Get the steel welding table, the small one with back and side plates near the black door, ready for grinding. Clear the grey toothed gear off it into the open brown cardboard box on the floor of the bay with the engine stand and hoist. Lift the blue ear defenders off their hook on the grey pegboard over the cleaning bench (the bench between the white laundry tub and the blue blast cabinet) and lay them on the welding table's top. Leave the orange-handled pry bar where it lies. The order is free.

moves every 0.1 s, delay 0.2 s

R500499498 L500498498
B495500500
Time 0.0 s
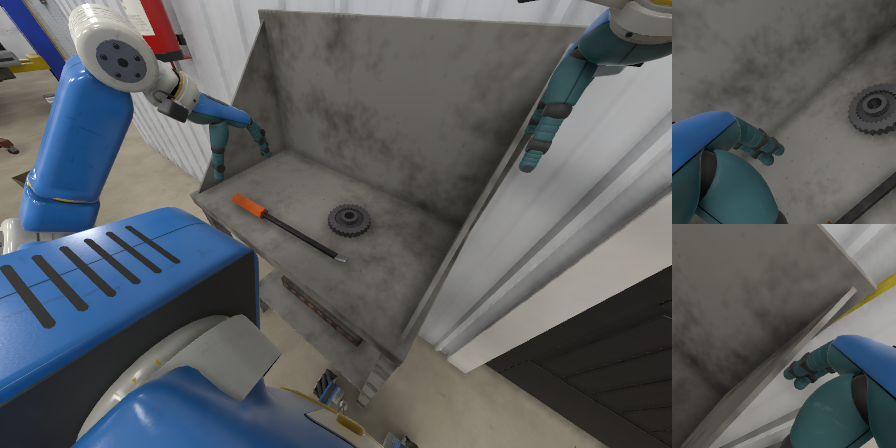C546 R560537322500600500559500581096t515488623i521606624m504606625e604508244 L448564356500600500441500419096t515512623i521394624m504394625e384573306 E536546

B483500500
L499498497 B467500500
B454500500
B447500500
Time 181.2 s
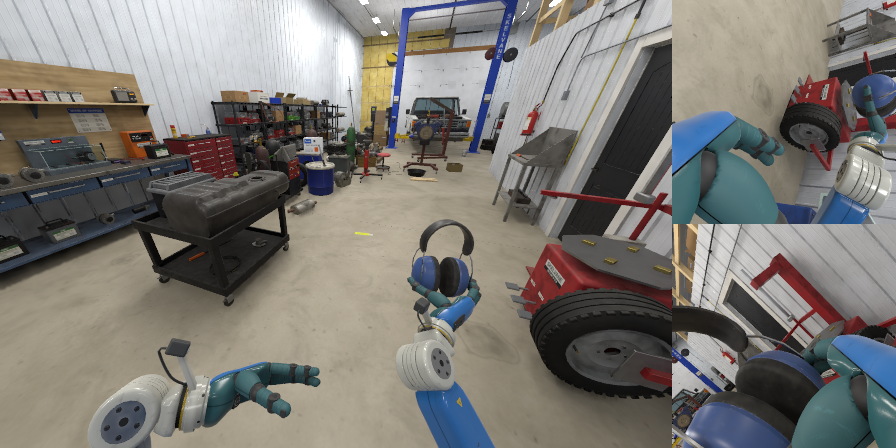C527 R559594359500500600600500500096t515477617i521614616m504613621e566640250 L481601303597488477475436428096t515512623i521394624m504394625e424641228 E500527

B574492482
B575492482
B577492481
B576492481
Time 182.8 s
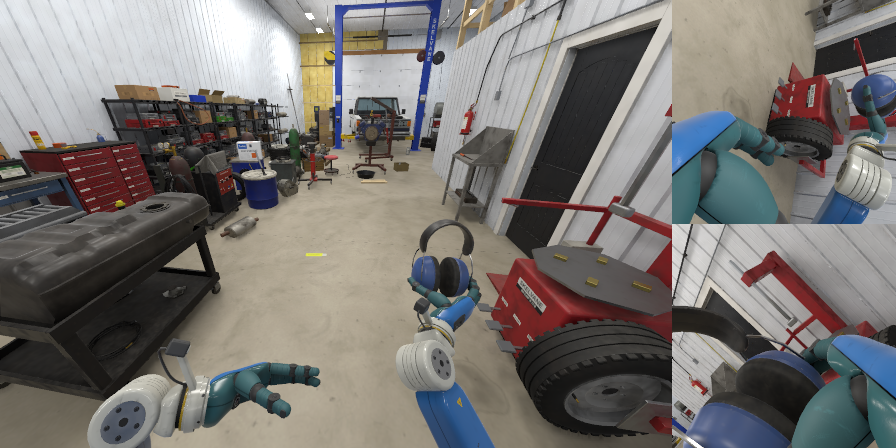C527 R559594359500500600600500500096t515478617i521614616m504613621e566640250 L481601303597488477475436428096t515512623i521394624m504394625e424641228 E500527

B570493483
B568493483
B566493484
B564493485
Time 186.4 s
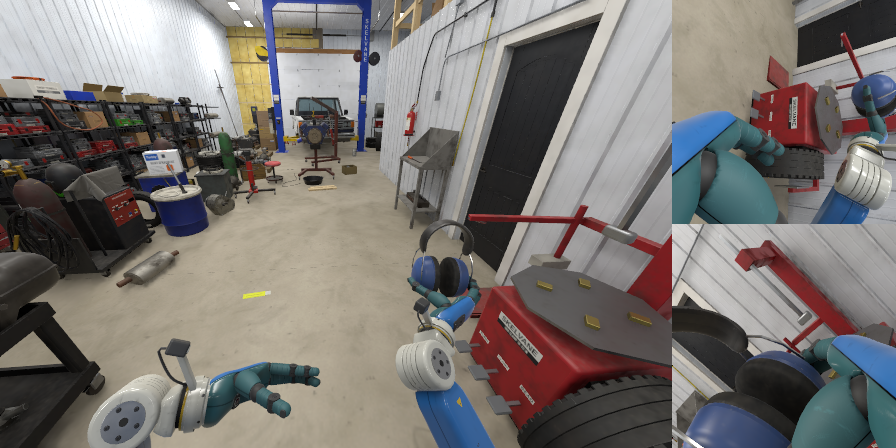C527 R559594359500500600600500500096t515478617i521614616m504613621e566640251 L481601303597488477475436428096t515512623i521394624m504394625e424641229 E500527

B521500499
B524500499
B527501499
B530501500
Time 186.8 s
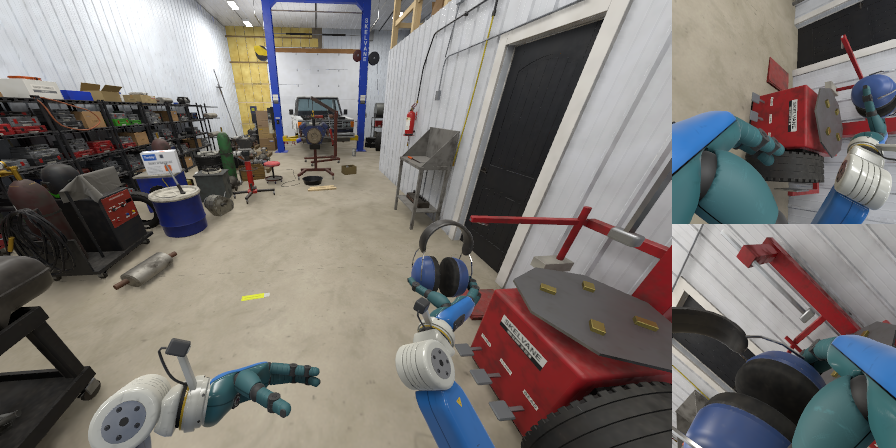C527 R559594359500500600600500500096t514478617i521614616m504613620e566640251 L481601303597488477475436428096t515512623i521394624m504394625e424641229 E500527

B534500499
B537500499
B540501499
B542501499
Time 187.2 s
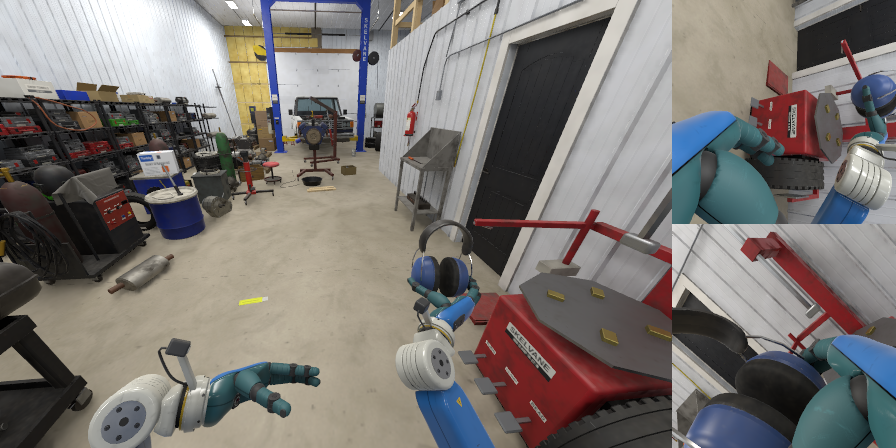C527 R559594359500500600600500500096t514478617i521614616m504613620e566640251 L481601303597488477475436428096t515512623i521394624m504394625e424641229 E500527

Rt501525507 B545500498
B548500498
B550500499
B554501499
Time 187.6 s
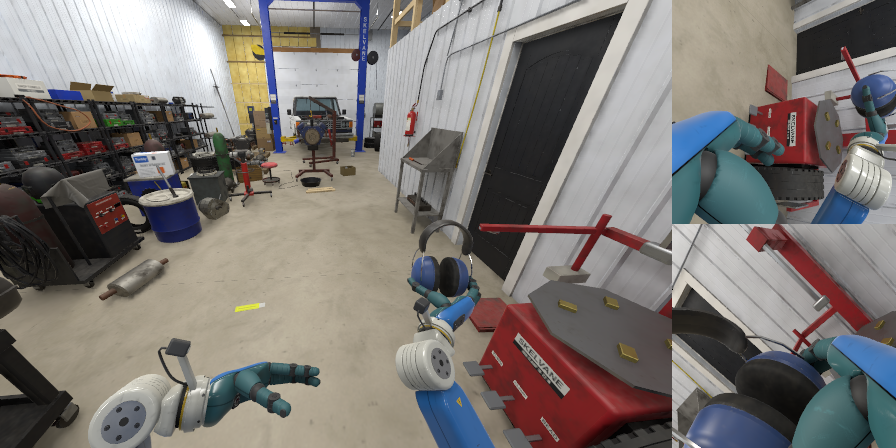C527 R559594359500500600600500500096t514478617i521614616m504613620e566640251 L481601303597488477475436428096t515512623i521394624m504394625e424641229 E500527

B556501498
B559501498
B560500498
B562500498
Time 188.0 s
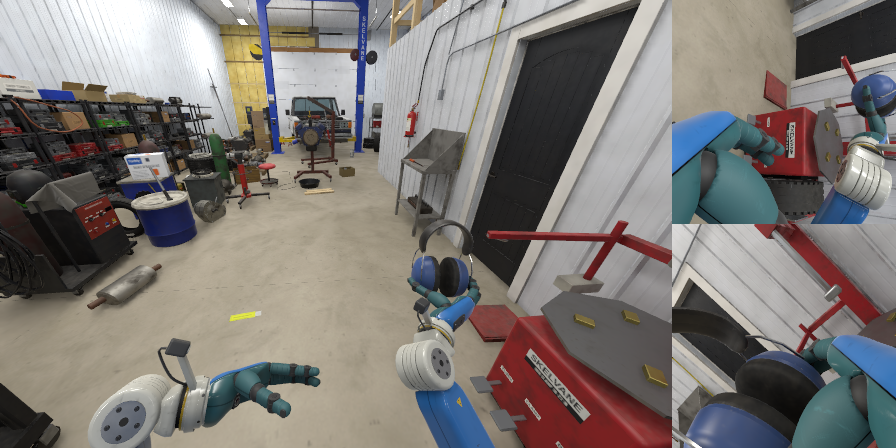C527 R559594359500500600600500500096t514478617i521614616m504613621e565640251 L481601303597488477475436428096t515512623i521394624m504394625e424641229 E500527

B564501498
B567501498
Rt502525507m500480503 B569501498
B570500498
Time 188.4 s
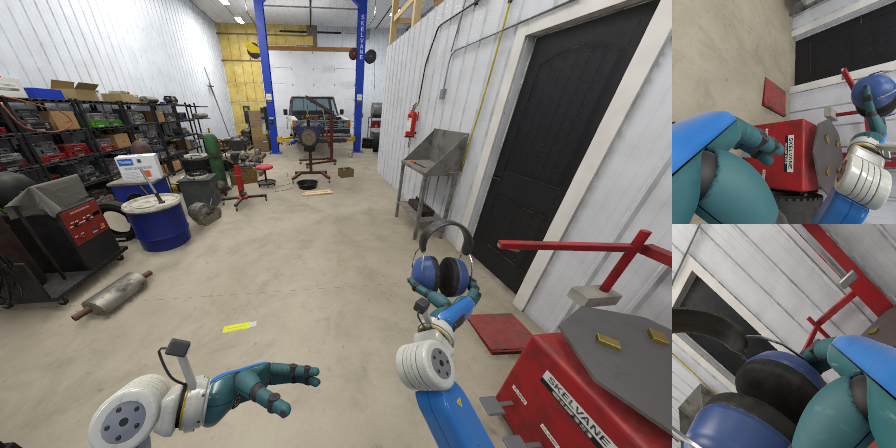C527 R559594359500500600600500500096t514478617i521614616m504613621e566640251 L481601303597488477475436428096t515512623i521394624m504394625e424641229 E500527

B571500498
B572500498
B574501497
B575501497
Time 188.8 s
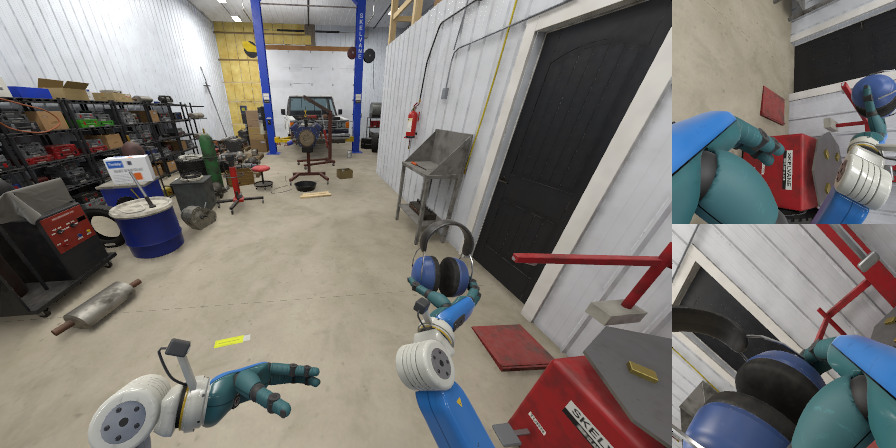C527 R559594359500500600600500500096t516477617i521614616m503613621e566640250 L481601303597488477475436428096t515512623i521394624m504394625e424641228 E500527

B575501498
B576501498
B578501498
B578501498
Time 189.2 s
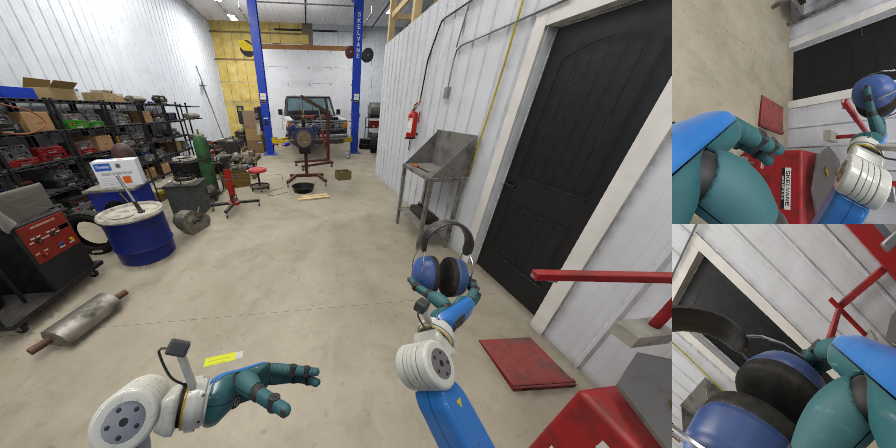C527 R559594359500500600600500500096t516477617i521614616m503613621e566640250 L481601303597488477475436428096t515512623i521394624m504394625e424641228 E500527

Rt499525507 B578500497
B578500497
B577501498
B577501498
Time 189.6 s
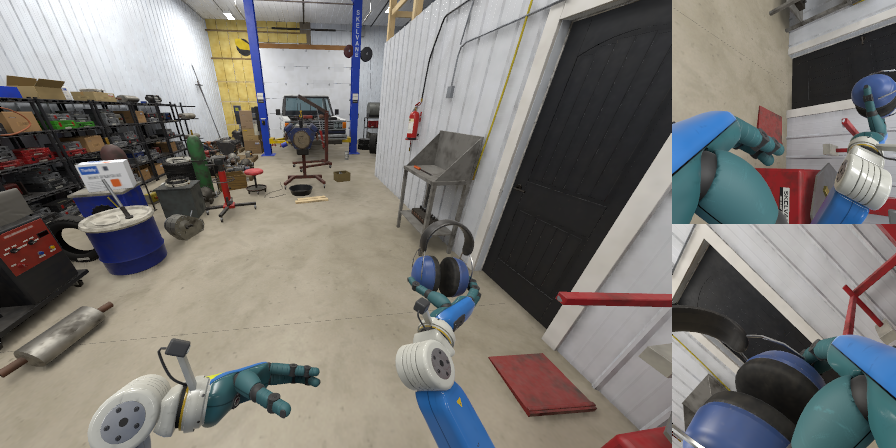C527 R559594359500500600600500500096t516477617i521614616m503613621e566640250 L481601303597488477475436428096t515512623i521394624m504394625e424641228 E500527

B578501497
Rt498525507m501481503 B576501497
B576501498
B575500498
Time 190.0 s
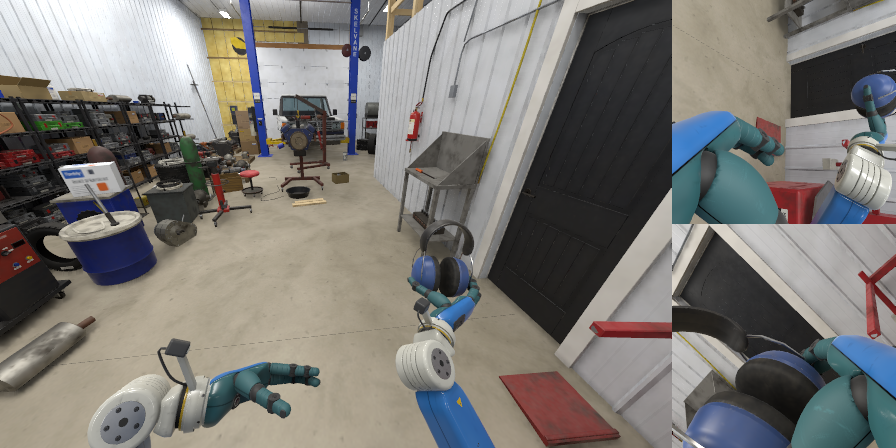C527 R559594359500500600600500500096t516477617i521614616m503613621e566640250 L481601303597488477475436428096t515512623i521394624m504394625e424641228 E500527

B574500498
B573501498
B572501498
B571501497
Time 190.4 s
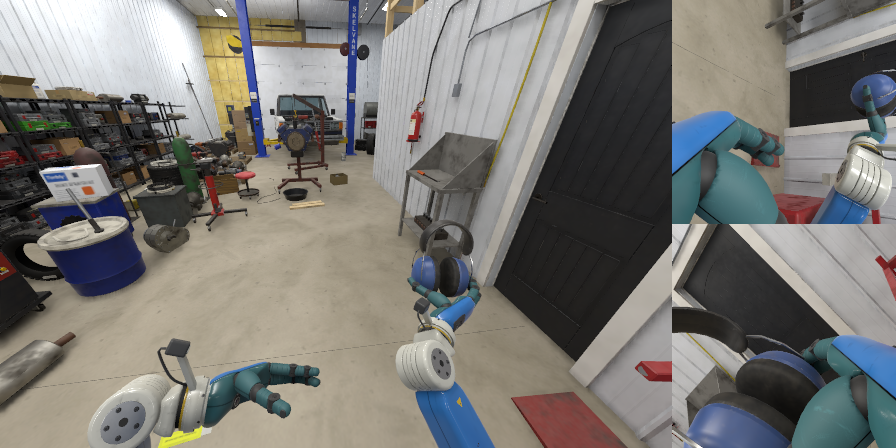C527 R559594359500500600600500500096t515477617i521614616m503613621e566640250 L481601303597488477475436428096t515512623i521394624m504394625e424641228 E500527

B569500498
B567500498
B566500498
B564501498
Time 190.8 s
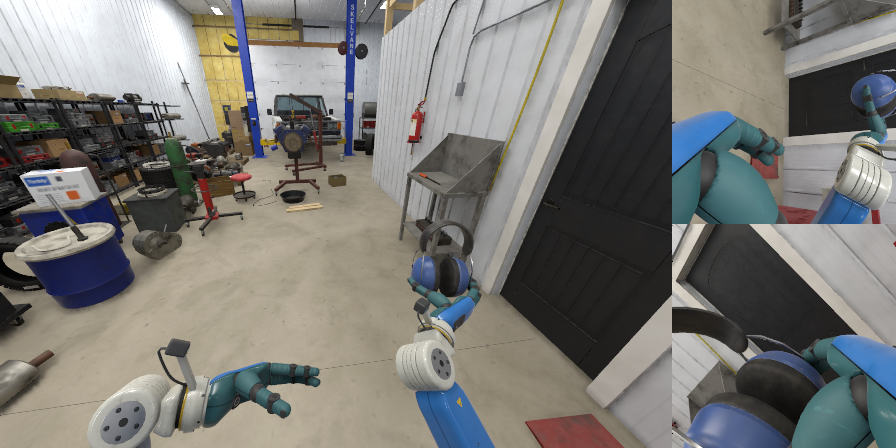C527 R559594359500500600600500500096t514477617i521614616m503613621e566640250 L481601303597488477475436428096t515512623i521394624m504394625e424641228 E500527

B562501498
B559501498
B557501498
B554500498
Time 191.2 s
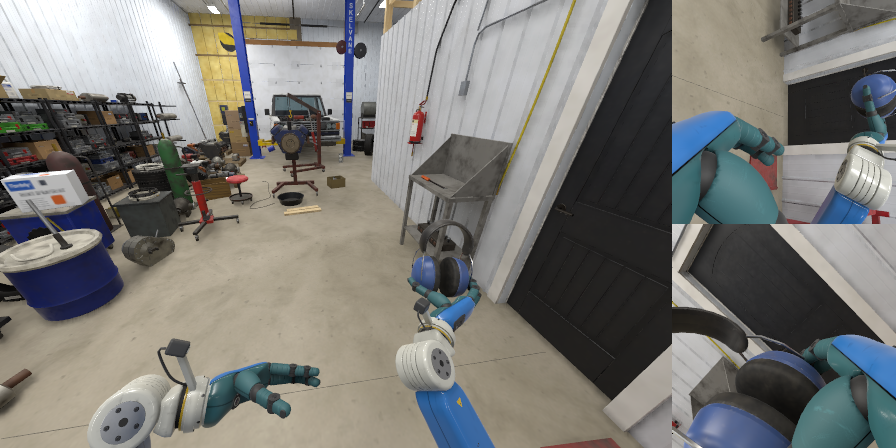C527 R559594359500500600600500500096t514477617i521614616m503613621e566640250 L481601303597488477475436428096t515512623i521394624m504394625e424641228 E500527

B553500499
B550500499
B547501498
B544501498
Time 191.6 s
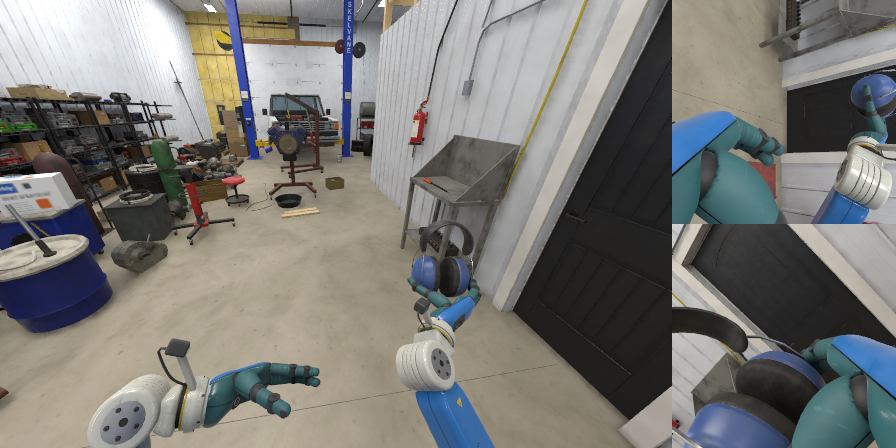C527 R559594359500500600600500500096t514477617i521614616m503613621e566640250 L481601303597488477475436428096t515512623i521394624m504394625e424641228 E500527

B541501499
B538500499
B535500499
B531500499
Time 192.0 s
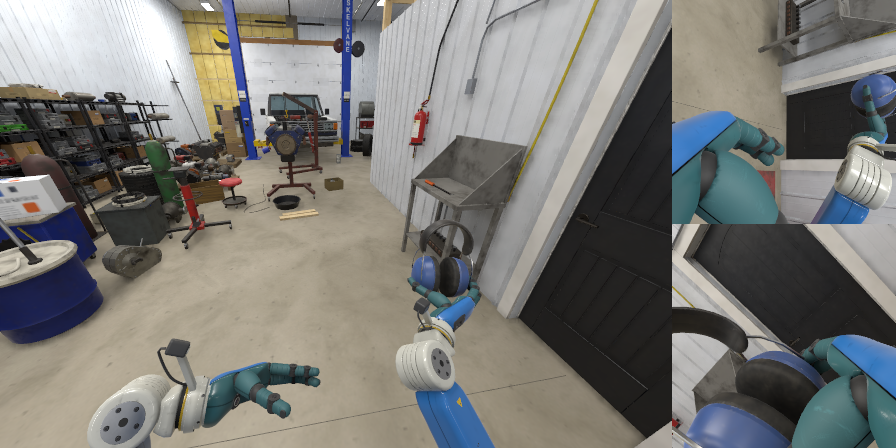C527 R559594359500500600600500500096t514477617i521614616m503613621e566640250 L481601303597488477475436428096t515512623i521394624m504394625e424641228 E500527

B529500499
B526500499
B522501499
B518501500
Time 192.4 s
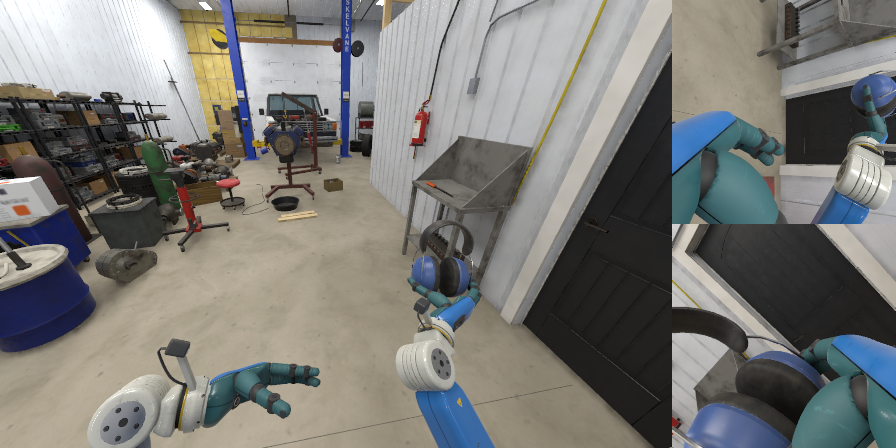C527 R559594359500500600600500500096t514477617i521614616m503613621e566640250 L481601303597488477475436428096t515512623i521394624m504394625e424641228 E500527

B516500500
B512500500
B509500499
B505500499
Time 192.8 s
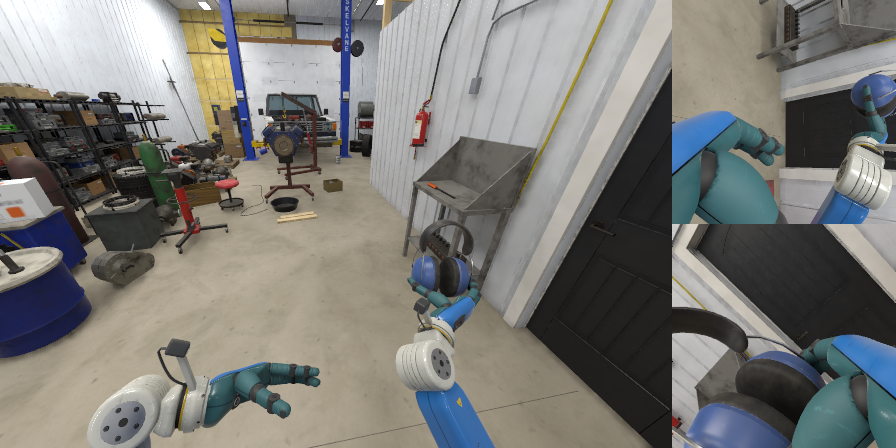C527 R559594359500500600600500500096t514477617i521614616m503613621e566640250 L481601303597488477475436428096t515512623i521394624m504394625e424641228 E500527

hold
hold
hold
B501500500
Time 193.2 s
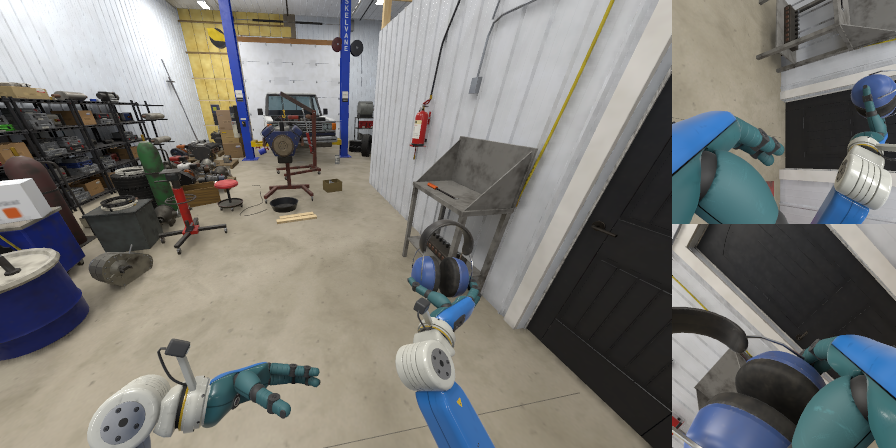C527 R559594359500500600600500500096t514477617i521614616m503613621e566640250 L481601303597488477475436428096t515512623i521394624m504394625e424641228 E500527

B503501499
B506502498
B510503497
B514504496
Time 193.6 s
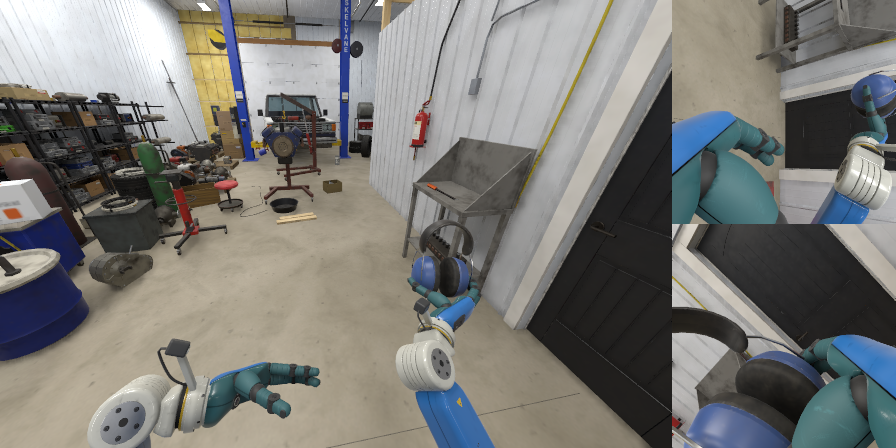C527 R559594359500500600600500500096t514477617i521614616m503613621e566640251 L481601303597488477475436428096t515512623i521394624m504394625e424641229 E500527

B517506494
Rt501525507i499487504 B520507493
B523507493
B526508492
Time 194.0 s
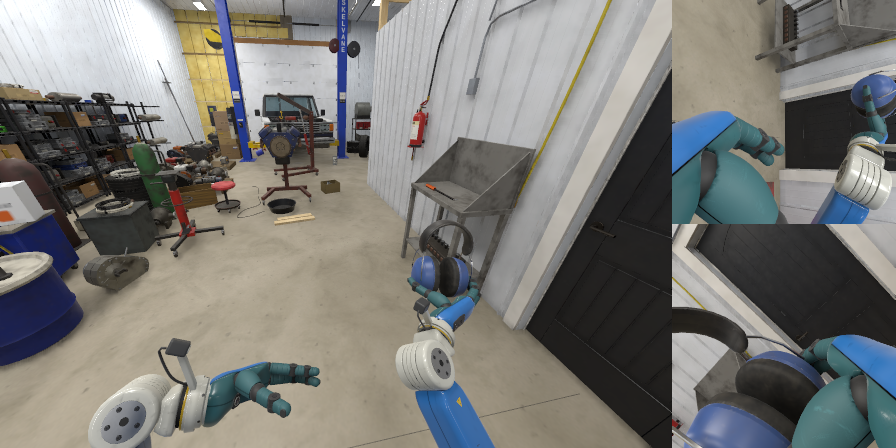C527 R559594359500500600600500500096t514477617i521614616m503613621e565640251 L481601303597488477475436428096t515512623i521394624m504394625e424641229 E500527

B529509490
B533510489
B536511489
B539512488
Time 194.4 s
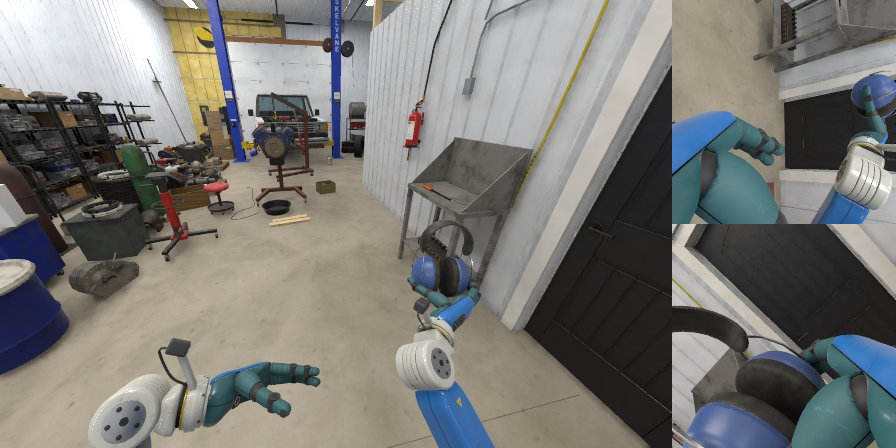C527 R559594359500500600600500500096t515477617i520614616m503613621e566640251 L481601303597488477475436428096t515512623i521394624m504394625e424641229 E500527

B541513486
B544514486
B547515485
B550515484
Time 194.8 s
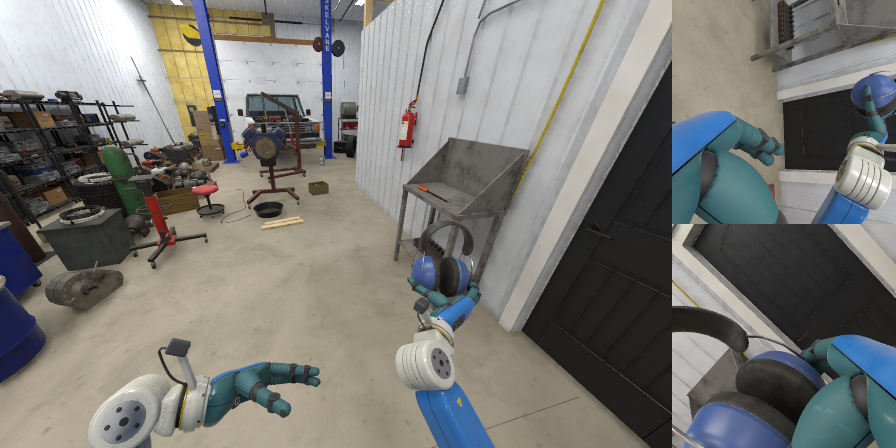C527 R559594359500500600600500500096t515477617i520614616m503613621e566640250 L481601303597488477475436428096t515512623i521394624m504394625e424641229 E500527

B552516483
B555517482
Rt499525507m502481503 B556517482
B559518481
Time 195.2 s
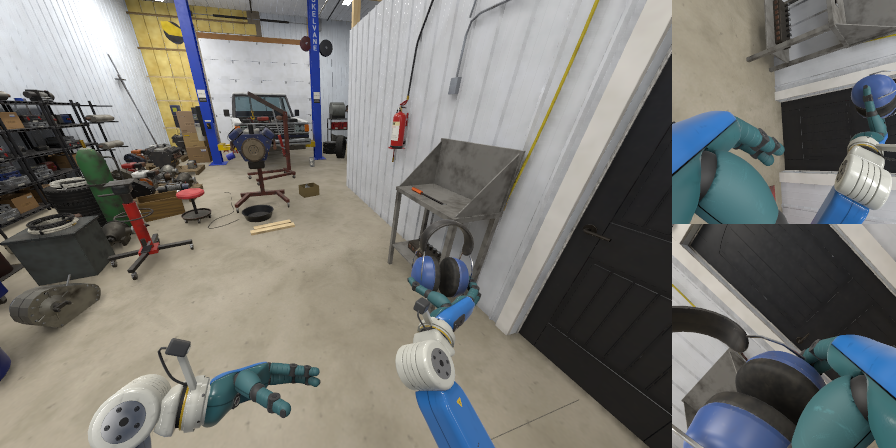C527 R559594359500500600600500500096t515477617i520614616m503613621e566640251 L481601303597488477475436428096t515512623i521394624m504394625e424641229 E500527

B561519480
B563519480
B565519479
B566520479
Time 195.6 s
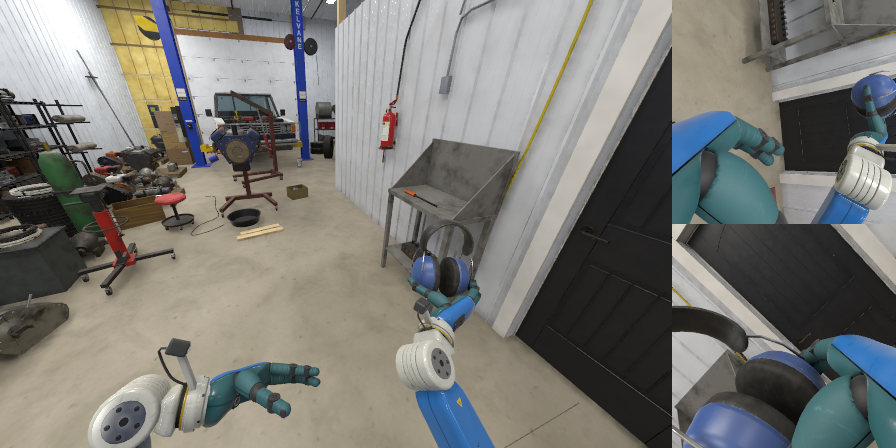C527 R559594359500500600600500500096t515477617i520614616m504613621e566640251 L481601303597488477475436428096t515512623i521394624m504394625e424641229 E500527

B567520479
B569521478
B571521477
B571521477
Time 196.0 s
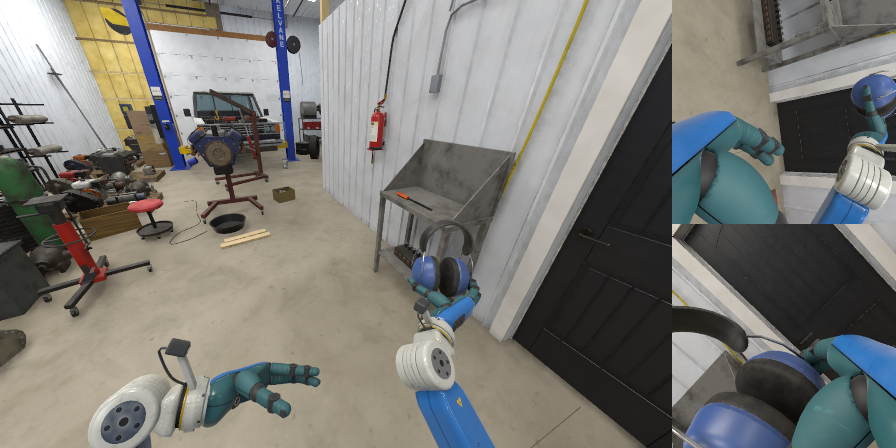C527 R559594359500500600600500500096t515477617i520614616m504613621e566640250 L481601303597488477475436428096t515512623i521394624m504394625e424641228 E500527

B571521477
B573522477
B573522476
B575523476
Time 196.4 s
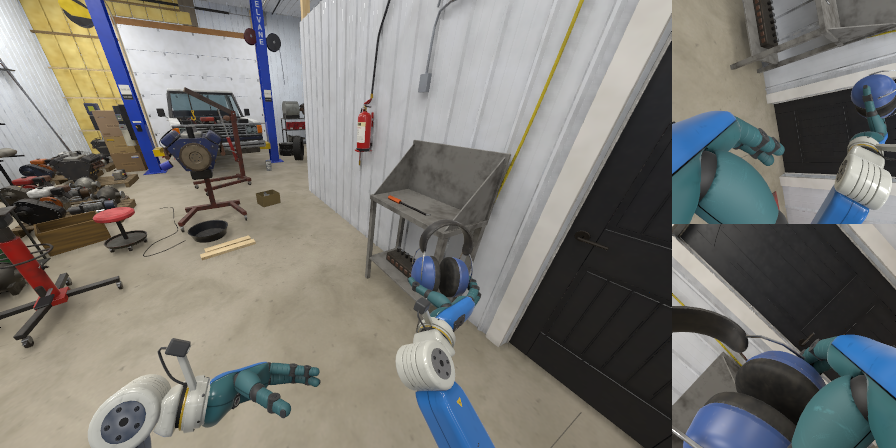C527 R559594359500500600600500500096t515477617i520614616m504613621e566640250 L481601303597488477475436428096t515512623i521394624m504394625e424641228 E500527

B573522476
B575522476
B574522476
B575523476
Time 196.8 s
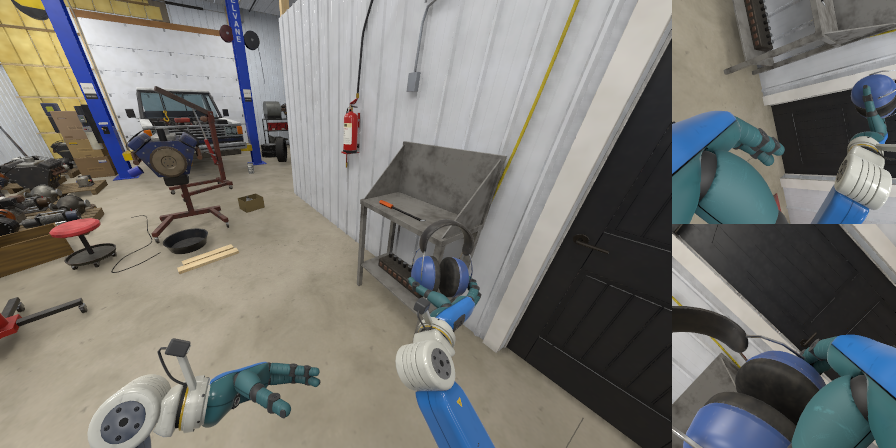C527 R559594359500500600600500500096t515477617i520614616m504613621e566640251 L481601303597488477475436428096t515512623i521394624m504394625e424641229 E500527

B574523476
B573522477
B574522477
B572521477
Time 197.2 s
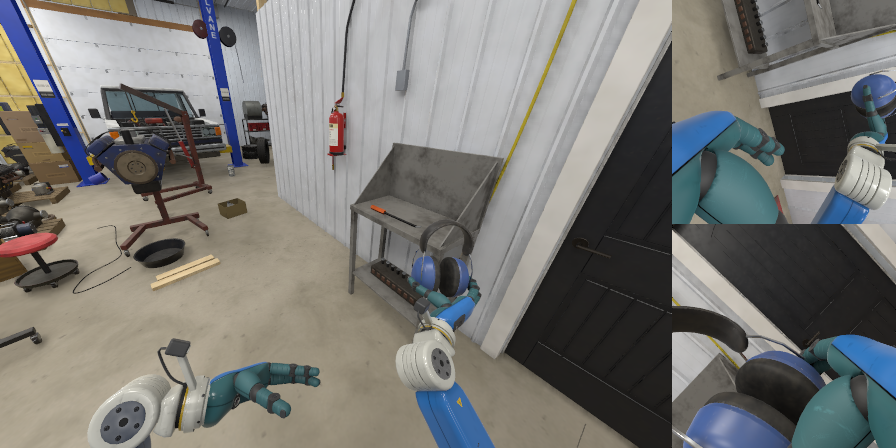C527 R559594359500500600600500500096t515477617i520614616m504613621e566640250 L481601303597488477475436428096t515512623i521394624m504394625e424641228 E500527

B571521477
B570521477
B568521478
B567520478
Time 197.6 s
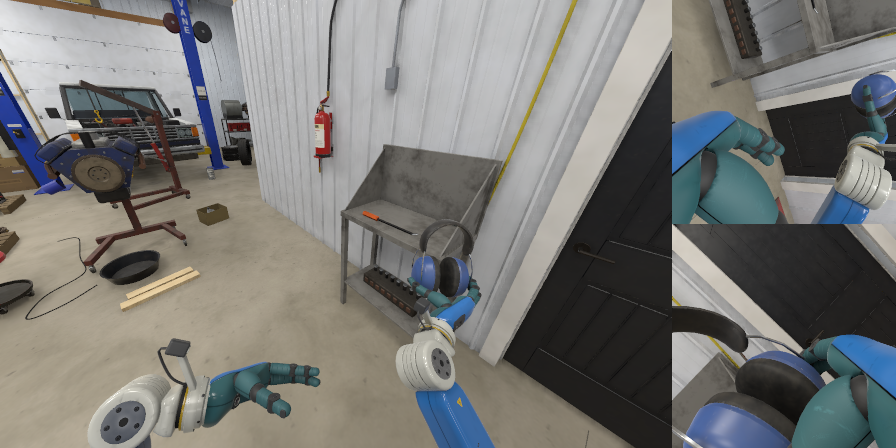C527 R559594359500500600600500500096t515477617i520614616m504613621e566640250 L481601303597488477475436428096t515512623i521394624m504394625e425641228 E500527

B566520479
B565520479
B563519480
B560518481
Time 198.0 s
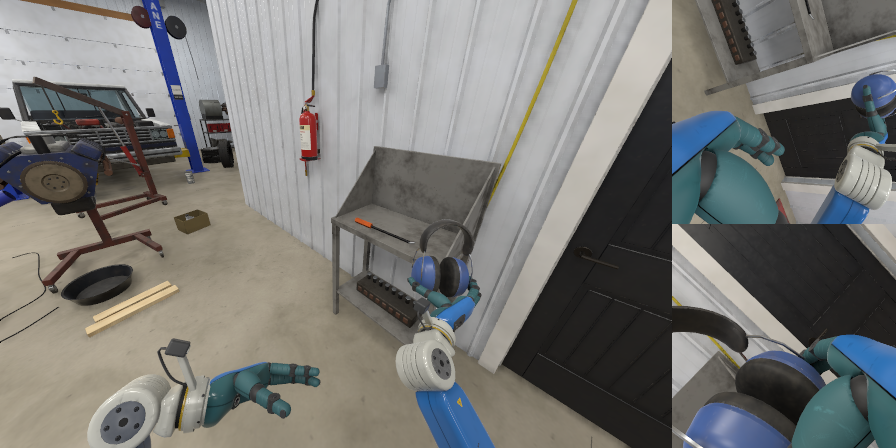C527 R559594359500500600600500500096t515477617i520614616m504613621e566640250 L481601303597488477475436428096t515512623i521394624m504394625e425641228 E500527

B559518481
B556517481
B555516482
B553516483
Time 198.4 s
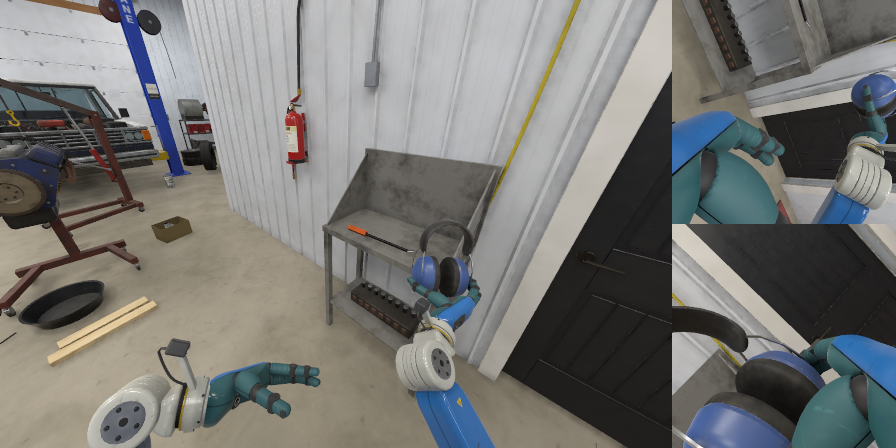C527 R559594359500500600600500500096t515477617i520614616m504613621e566640250 L481601303597488477475436428096t515512623i521394624m504394625e424641228 E500527

B550516484
B546515485
B544514486
B542512487
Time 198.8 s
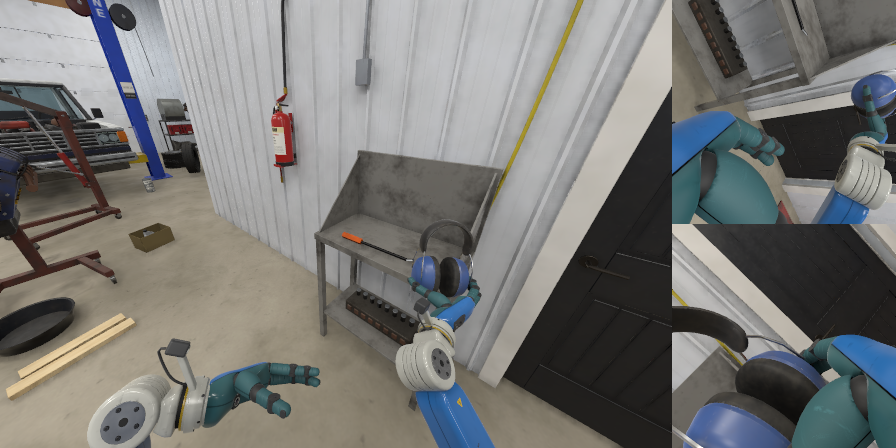C527 R559594359500500600600500500096t515477617i520614616m504613621e566640250 L481601303597488477475436428096t515512623i521394624m504394625e424641228 E500527

B538511488
B536511488
B533511489
B530510491
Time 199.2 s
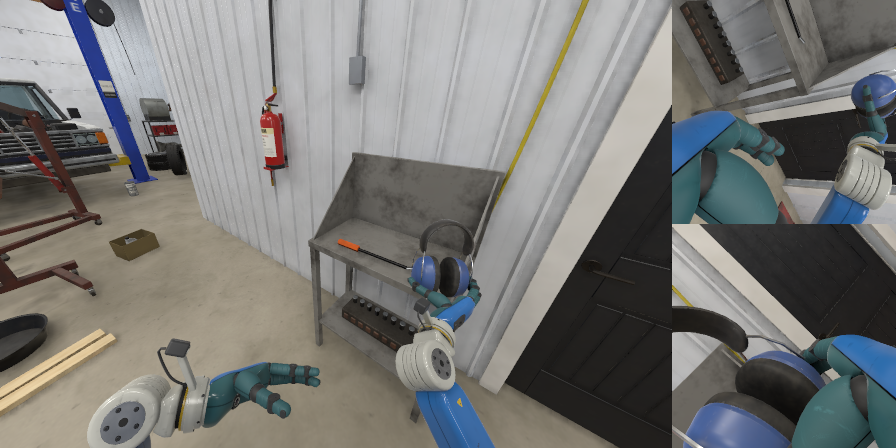C527 R559594359500500600600500500096t515477617i520614616m504613621e566640250 L481601303597488477475436428096t515512623i521394624m504394625e425641228 E500527

B526508492
B523507492
B520506493
Ri501487504m500480503 B517505495
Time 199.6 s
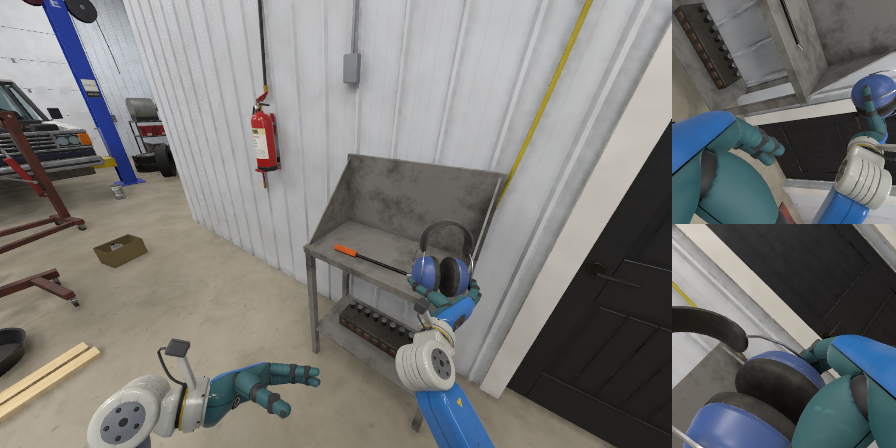C527 R559594359500500600600500500096t515477617i520614616m504613621e566640250 L481601303597488477475436428096t515512623i521394624m504394625e424641228 E500527

B513504496
B510504497
B507503498
hold
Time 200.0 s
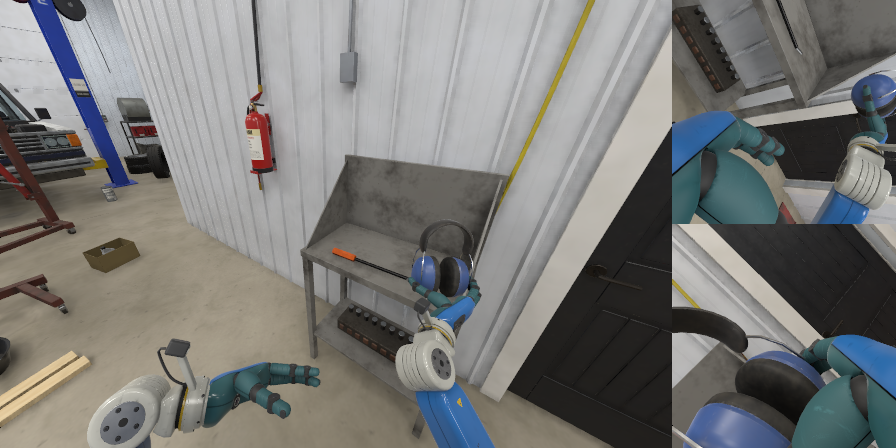C527 R559594359500500600600500500096t515477617i521614616m504613621e566640250 L481601303597488477475436428096t515512623i521394624m504394625e424641228 E500527

hold
hold
hold
hold
